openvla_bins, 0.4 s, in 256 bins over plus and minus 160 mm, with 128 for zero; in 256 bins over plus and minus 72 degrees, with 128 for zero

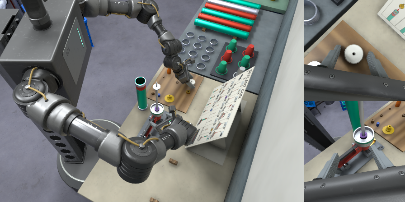R 38 86 1108, -42 -19 89, 84 -45 30, 76. L 232 -113 1412, 60 44 67, 5 81 -58, 64. Base. Camera 1109, -2 -58 -82

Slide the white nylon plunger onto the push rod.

128 128 128 128 128 128 176 128 128 128 128 128 128 88 128 128 128
